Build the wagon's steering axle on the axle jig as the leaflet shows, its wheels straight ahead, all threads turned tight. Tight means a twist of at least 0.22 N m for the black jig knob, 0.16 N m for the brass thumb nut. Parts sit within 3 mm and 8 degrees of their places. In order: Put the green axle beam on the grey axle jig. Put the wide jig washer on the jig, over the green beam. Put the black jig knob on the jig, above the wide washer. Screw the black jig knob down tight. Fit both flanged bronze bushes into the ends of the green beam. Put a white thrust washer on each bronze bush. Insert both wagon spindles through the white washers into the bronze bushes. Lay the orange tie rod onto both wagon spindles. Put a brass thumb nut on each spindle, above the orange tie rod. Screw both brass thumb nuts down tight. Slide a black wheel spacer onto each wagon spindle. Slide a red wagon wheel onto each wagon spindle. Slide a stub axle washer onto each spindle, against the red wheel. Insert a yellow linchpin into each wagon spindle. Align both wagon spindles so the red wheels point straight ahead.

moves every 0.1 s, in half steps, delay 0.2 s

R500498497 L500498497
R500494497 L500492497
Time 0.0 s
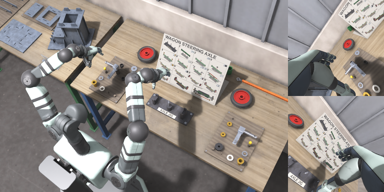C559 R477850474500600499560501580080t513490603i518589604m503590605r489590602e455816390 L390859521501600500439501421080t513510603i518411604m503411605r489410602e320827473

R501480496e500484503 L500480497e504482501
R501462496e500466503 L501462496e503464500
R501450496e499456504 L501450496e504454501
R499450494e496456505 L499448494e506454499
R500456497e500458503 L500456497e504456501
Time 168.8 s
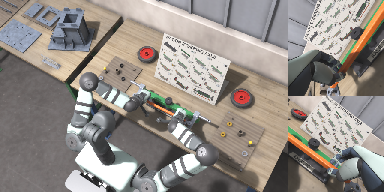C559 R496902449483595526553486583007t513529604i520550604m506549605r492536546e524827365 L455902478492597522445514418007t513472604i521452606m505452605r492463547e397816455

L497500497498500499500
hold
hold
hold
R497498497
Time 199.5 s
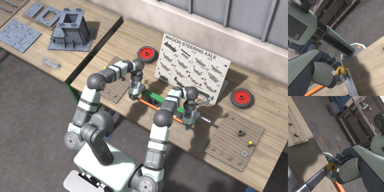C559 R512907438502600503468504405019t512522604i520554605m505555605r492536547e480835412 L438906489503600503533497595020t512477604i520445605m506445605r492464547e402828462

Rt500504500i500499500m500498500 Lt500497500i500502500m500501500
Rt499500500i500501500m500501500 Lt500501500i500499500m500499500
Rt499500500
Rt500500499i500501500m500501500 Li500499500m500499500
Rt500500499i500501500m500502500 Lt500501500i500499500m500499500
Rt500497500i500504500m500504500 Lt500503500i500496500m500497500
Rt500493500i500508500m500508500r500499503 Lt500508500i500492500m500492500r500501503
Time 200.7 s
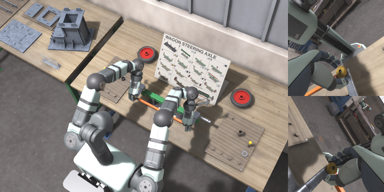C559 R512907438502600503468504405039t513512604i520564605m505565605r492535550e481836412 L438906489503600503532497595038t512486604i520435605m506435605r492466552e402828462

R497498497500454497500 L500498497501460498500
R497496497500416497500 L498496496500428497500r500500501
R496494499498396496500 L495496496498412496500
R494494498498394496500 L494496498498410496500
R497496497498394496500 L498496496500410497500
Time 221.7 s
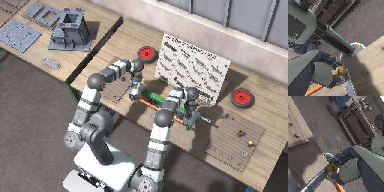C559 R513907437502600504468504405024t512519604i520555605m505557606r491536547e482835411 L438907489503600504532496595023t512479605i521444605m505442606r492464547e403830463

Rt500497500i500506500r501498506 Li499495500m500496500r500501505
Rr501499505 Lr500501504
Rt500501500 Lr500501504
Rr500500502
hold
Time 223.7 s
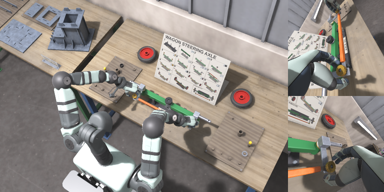C559 R512906437502600503597497523040t512513604i520566606m505566606r492534555e473806387 L437906489502600503400502499040t513487605i520435606m505434606r492466555e365815459

R504498498499398494500 L503498497500408497500
R503500497499398494500 L501498498500408497500
R501498498499396494500 L501500498501406496500
R501500498499394494500 L501500498501404496500
R501500498499392494500 L498500499498404496500
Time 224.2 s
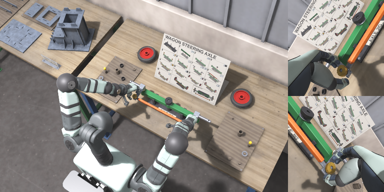C559 R513906437502600503539496592040t512513604i520566606m505566606r492534555e497805367 L437906489501600503434503425040t513487605i520435606m505434606r492466555e377807449

R498500499498392493500 L497498500498404496500
R496498499498392493500 L497498500501404496500
R496498499499394494500 L497500500501404496500
R496500499498394496500 L497500500498404496500e566540502
R496502499497394495500 L500500500498406496500
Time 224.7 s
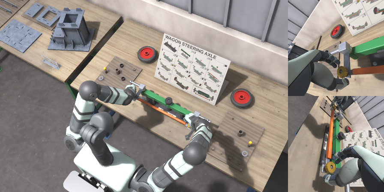C559 R513906437503600504446498584040t512513604i520566606m505566606r492534555e512815363 L438906489502600504513503401040t513487605i520435606m505434606r492466555e403807437

R496502499497394495500 L497502500500406497500
R496502499497394495500 L496502499500406497500
R497502497498394496500 L497502497498406496500
R495502496498394496500 L497502497498406496500
R495502496497394495500 L497502497498406496500
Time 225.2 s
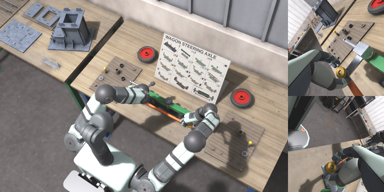C559 R513907437502600504400502505040t512513604i520566606m505566606r492534555e512824381 L438906489502600504584501445040t513487605i520435606m505434606r492466555e418818439

R497502497498418496500 L500502497500426497500e540556502
R496500499500458497500 L500500497500464497500
hold
hold
hold
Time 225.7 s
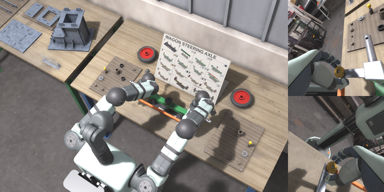C559 R513908438502600504425504434040t512513604i520566606m505566606r492534555e504830395 L438907489502600504599497510040t513487605i520435606m505434606r492466555e427830441

hold
hold
R496500502 L494500498
L493500497
R494498501
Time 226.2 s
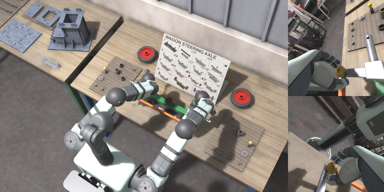C559 R513907437502600504425504434040t512513604i520566606m505566606r492534555e504830395 L438907489503600504599497510040t513487605i520435606m505434606r492466555e427830441

hold
hold
hold
Rt500504500i500496500m500496500 Lt500496500i500504500m500504500
Rt500505500i500495500m500494500 Lt500494500i500505500m500506500
Rt500505500i500495500 Li500505500
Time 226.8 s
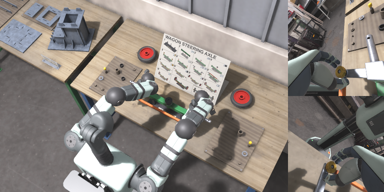C559 R513907438502600504425504434040t512513604i520566606m505566606r492534555e504830396 L438907489503600504599497510040t513487605i520435606m505434606r492466555e426830442

Rt500505500i500494500m500494500 Lt500495500i500506500m500506500
Rt500504500i500494500m500494500 Lt500495500i500506500m500506500
Rt500504500i500494500m500494500 Li500506500m500506500
Rt500504500i500494500m500494500 Lt500495500i500506500m500506500
Rt500502500i500499500m500494500 Lt500497499i500502499m500503499
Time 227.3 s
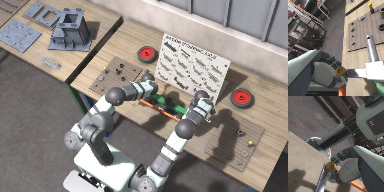C559 R513907438502600504425505434026t513519605i520558606m505558606r492534555e504830396 L438907489503600504599497510025t513480605i520443606m505442606r492466555e426830442

Rt500506499i499496499m500497499 Lt501490497i499505498m500505497r500500499
Rt501513497i499494498m500495497r500500498 Lt501483495i499507497m500507496r500500497
Rt501516495i499492497m500494496 Lt501482495i499508498m500508497
Rt501512497i499494498m500495497r500500497 Li499509498
R498498499500524500500 L496498499500520503500t502483495m499508497r500500498
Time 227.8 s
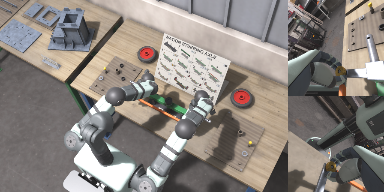C559 R513907438502600504425504434020t512521605i520555606m505554606r492534554e504830396 L438907489503600504599497510020t513478604i520445605m505445605r492466554e426830442

R498498499500564503500m500494498r500500498 L496500499500556503500r500500498
R498498496502594504500t502510497i499493498r500500498 L496500499500584503500r500500498
R498498496502606504500t503512497i499492498m500493497r500500498 L497500497502592501500
R500498497502608504500t504514497m499492497r500500498e532470423 L496500499502594504500r500500498
R498498499501608506500t504516496i499491498m499491497r500500498 L496500499502594504500
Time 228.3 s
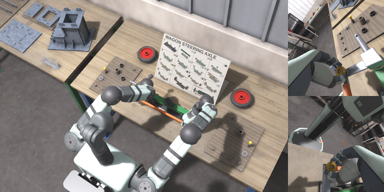C559 R513908438503600504403504476020t511522604i520555605m505555605r492534551e509828389 L438907489502600503595499467020t513478604i520445606m504445605r492466551e423824440

R497496497503608505500r500500498 L496500499500594503500
R497496497503606505500r500501498 L497500500500594503500r500499498
R497496497502606504500i498491497 L496500499500594503500
R497498497501608506500 L494500501500594503500
R496496499502608504500 L494500501500594503500
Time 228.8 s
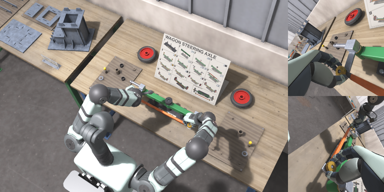C559 R513908438502600504424499565019t512522604i520555606m505554606r492535548e514819369 L438907489501600504537503407019t514478604i520445606m504446605r492466548e411811435

R494496498502606504500r499501499 L496500499502594501500t499483495i498510497r499499500
R494496498502608504500 L496500499500594503500
R494496498503608505500 L496500499500594503500
R493496499502606504500e429468558 L496500499500594503500
R494498498502602504500e443486564 L494500501500594503500
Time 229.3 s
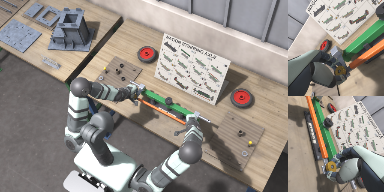C559 R513908438502600503511497599019t512522604i520555605m504553605r491536547e507810362 L438907489502600504455504411019t513477604i520445606m504445605r491465547e391805441

R496498499502602504500e439496575 L494500501500592503500
R497498497502606504500 L496498499500594503500
R498498499502608504500 L498498499499596504500
R498498499502608504500 L498500499502596504500
R501498498502608504500 L500500497502596504500
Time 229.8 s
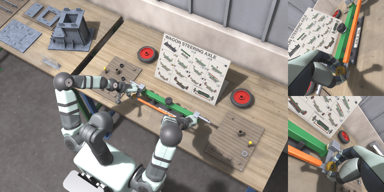C559 R513908438502600503587497550019t513522604i520555605m504553605r491536547e489806379 L438907489503600504404503474019t512477604i519445606m504445605r491465547e368811454

R503498497502606504500 L500498497502594504500
R504500495502608504500 L501498496502596504500
R504500495502608504500 L501498496502596504500
R505500497500608503500 L501498496501596506500
R504500495500608503500 L501498496501596506500
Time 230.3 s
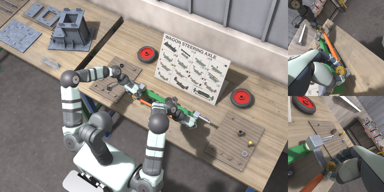C559 R512908438502600504591500458019t512521605i520554605m504553605r491536547e477814396 L437907489503600504417500556019t512477604i519445606m504445605r491465547e373819462

R504500495502606504500 L501500496502594504500
R505500494503608505500e498568547 L499498494502594504500
R505500494503608505500e500562538 L498498496502594504500
R504500495502606504500e517550524 L500498497501594506500
R504500495500588503500 L500498497501578506500
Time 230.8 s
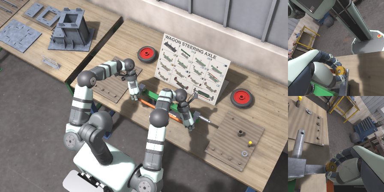C559 R512908438502600504517503401019t511521604i519554605m504553605r491536547e477829409 L437907489503600504488496599019t512477604i519445606m504445605r491465547e391827466

R505500494502546501500 L498498496500540503500
L498498496
R501498496500502500500
hold
hold
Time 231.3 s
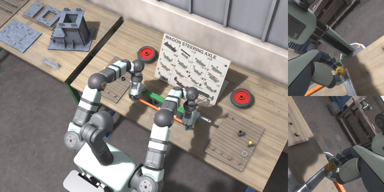C559 R512908438503600504468505405019t511522604i519554605m504553605r491536547e481836412 L438907489502600503532496595019t511478604i519445606m504445605r491465547e403831464

hold
Rt503509498i500496499m500496498 Lt501491498i499505499m501504499
Rt500501500i500499500m500499500 Lt500499500i500501500m500501500
Rt500499500i500501500m500501500 Lt500501500i500499500m500499500
hold
Rt500499500i500501500m500501500 L498498499500500500500t500500499i500499500m500499500
Ri500501500m500501500 Lt500501500i500499500m500499500
Rt501496500i500504500m500504500 Lt500504500i500495500m500495500
Rt502492500i500508500m500511499r500499504 Lt501507500i500491499m500491499r500501503
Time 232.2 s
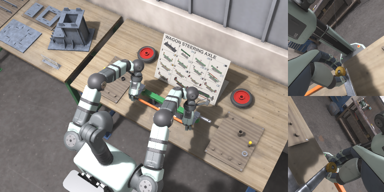C559 R512908438503600503468504406024t511519605i520556605m504555606r491536547e481836412 L438907489502600503532496595024t511480604i519443606m504443606r491465547e403831464

Ri500508500m501511499 Lm501491499r500501504
Rt501496500i500506500m501507500r500500505 Li500495500m501495500r501501505
Rm501502500r501499505 Lt501502500r501500505
Lr500501504
R500500497500480500500t500501500r500499503 L498498496501482498500
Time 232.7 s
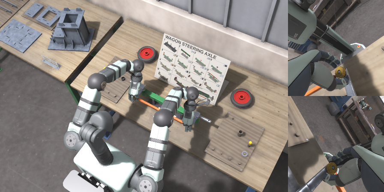C559 R513908438503600503468504405040t512512605i520565605m505566605r491535551e481836412 L437907489502600503532496595039t512486604i520435605m505434605r491466552e403831464

R500498497500440497500 L498498496500446497500
R497496497500408497500r500500501 L498496496500418497500r500500501
R493494499498396496500e463446475 L495496496498406496500
R494494498498394496500 L497496497500406497500
R497496497498394496500 L500496497500406497500
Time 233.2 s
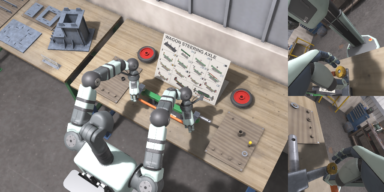C559 R513908438502600504514503401040t512513605i520565605m505566605r491534555e477831411 L438907489502600504491497600040t512487604i520434606m505434605r491467555e395828465

R500496497500396497500e490446458 L501494496500406497500e425472493
R501498498500394497500 L503496497499406494500
R501498498501394496500 L501496498501406496500
R498498499499394494500 L498498499500406497500
R498498499499396494500 L500498497500406497500
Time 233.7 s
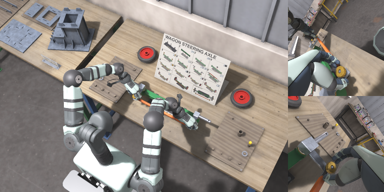C559 R513907438502600503589500455040t512513605i520565605m505566605r492534555e472816400 L437906489502600503419500558040t512487604i520434606m505434605r491466556e376821464

R500498497499396494500 L501498498500406497500
R503498497501394496500 L503498500500406497500
R503498497500394497500 L504498498501406496500
R503498497498396496500 L504498498501406496500
R503498497499398494500 L501498498500406497500
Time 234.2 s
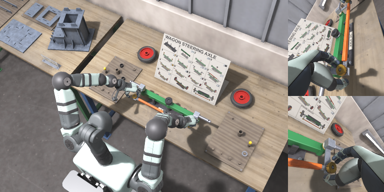C559 R512907438502600504588497547040t512513605i520565605m505566605r492534555e476805385 L437906489502600503403502477040t512487604i520434606m505434605r491466556e366813457

R504498498499398494500e613522414 L501498498500408497500
R503498500499396494500 L501500498500406497500
R501500498499396494500 L501500498498406496500
R501500498499394494500 L500498500499404494500
R498498499498392493500 L497498500501404496500
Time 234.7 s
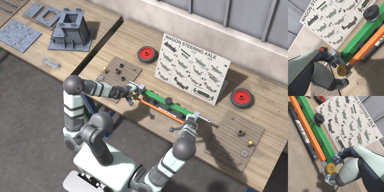C559 R513907438502600504515496599040t512513605i520565605m505566605r492534555e501807365 L437906489502600504452504413040t512487604i520434606m505434605r491466556e383805445

R497498500498392493500 L497500500500404497500
R497500500499392494500 L497500500498404496500
R496502499498394496500 L497500500498404496500
R496502499497394495500 L498500499500406497500
R496500499497394495500 L498502499500406497500
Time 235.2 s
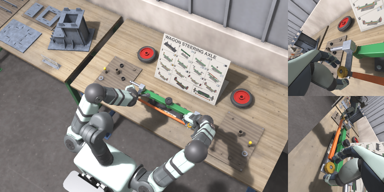C559 R513907438502600504427499568040t512513605i520565605m505566605r492534555e513817366 L438906489502600503535502406040t512487604i520434606m505434605r491466556e407808435

R495502496498394496500 L497502497500406497500
R495502496498394496500 L496502499498406496500
R495504496497394495500 L497502497498406496500
R496504499498396493500 L497502497498406496500
R496502499498412496500 L498502499500422497500
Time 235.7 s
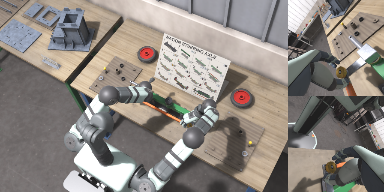C559 R513907438502600504402503479040t512513605i520565605m505566605r492534555e512826384 L438906489502600504594499466040t512487604i520434606m505434605r491466556e420820438

R495498496497450497500 L497500497500458497500
R497498495498484499500 L497500495500486500500
hold
hold
L497498500
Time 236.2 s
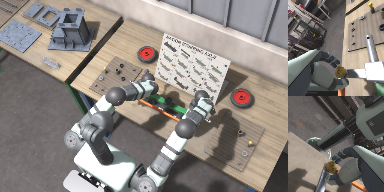C559 R513908438502600503425504434040t512513605i520565605m505566605r492534555e504831396 L438907489502600504599498511040t512487604i520434606m505434605r491466556e426830442

Rt500501500i500499500m500499500 Lt500499500i500502500m500501500
Rt500505500i500495500m500495500 Lt500495500i500505500m500505500
Li500506500
Rt500505500i500495500m500495500 Lt500495500i500506500m500505500
Rt500505500i500495500m500495500 Lt500496500i500506500m500505500
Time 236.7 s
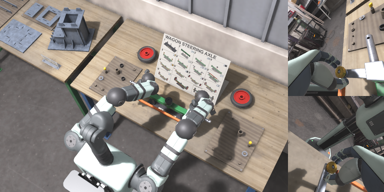C559 R513908438502600503425504434035t513515605i520563605m505563605r492534555e505831396 L438907489502600504599498511035t512485604i520437606m505437605r491466556e427831441

Rt500505500i500495500m500495500 Lt500496500i500506500m500505500
Rt500505500i500495500m500495500 Lt500496500i500506500m500505500
Rt500505500i500495500m500495500 Lt500496500m500505500
Rt500503499i500498499m500499499 Lt500496500i500501499m500503500
Rt501509497i499496498m500497498r500500499 Lt500496499i500504499m500502499
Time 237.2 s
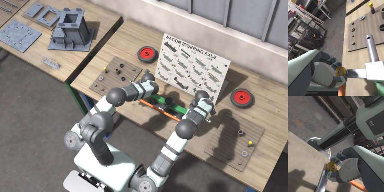C559 R513908438502600503425504434023t513521605i520556606m505557606r492534555e505831396 L438907489502600504599498511022t513479605i520445606m505444606r491466556e427831441

Rt501516495i499493498m500494497r500500497 Lt501489497i499507498m500505498r500500498
Rt501518495i499492498m500493498 Lt501487497i499509498m500506497
R496498499500502500500t501516495i499491498m500493498 L497500497500504500500t501489497i499507498r500500497
R496498499502524501500m499492497r500500498 L496500499500536500500t501489497i499508498m500507498
R497498497502554501500r500500498 L496500499500576503500r500500498
R497498497502574501500r500500498 L496500499502602504500r500500498
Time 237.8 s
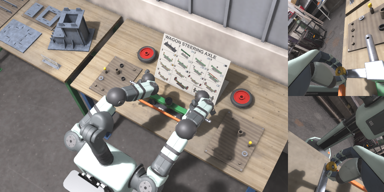C559 R513908438502600503423504436020t513523604i520556605m506556605r492534552e505831396 L438907489502600504600498507019t513478604i520446606m505445605r491466553e427831441

R497498497502578504500 L497500497502608504500
R498498499502578504500t504516496m500493498r500500498 L496500499500610503500t500486497r500500498
R498496499502578504500 L496500499500610503500t500485496i499508498r500500498
R497496500502578501500e518476443 L496500499500608503500t499483495i499509497m500507497r500499498
R497498500502578501500r500501498 L496500499500608503500t499482495r500499498
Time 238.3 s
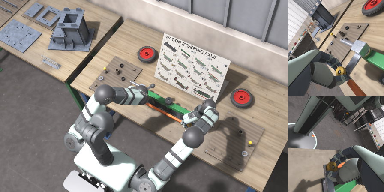C559 R513908438502600504400502496020t511523604i520556605m505556605r492534549e511826384 L438907489502600504566501425019t514479604i520447606m505446605r491466550e416815437

R497496500502576504500 L493502499500610503500t499483495r500499498
R497496500502576504500 L493502499500610503500
R497498500502574501500 L493500499500606503500
R497496500502572501500t503516495i498490497r500501499 L493500499500602503500
R497496500503572503500 L493500499502600504500m499509497r500499499
